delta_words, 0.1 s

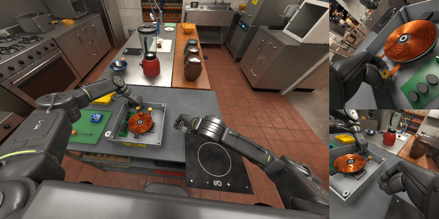R 58 472 265, -44 90 -2, -6 -1 100, 0, tips 13 35 102, 20 41 105, 5 40 105, -8 35 51, -18 34 46. L -176 564 456, 0 100 0, -97 0 22, 21, tips 13 -22 104, 20 -55 105, 5 -56 105, -9 -34 55, -18 -33 50. Base. Head 6 52. Camera 623, 0 78 62, 100 0 0

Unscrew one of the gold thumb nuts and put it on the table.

R right 0t500502500i500498499m500499499r500500500l500500500 L right 0 close 18t502479493i498513497m500511496r500500498l500500498 B500500500
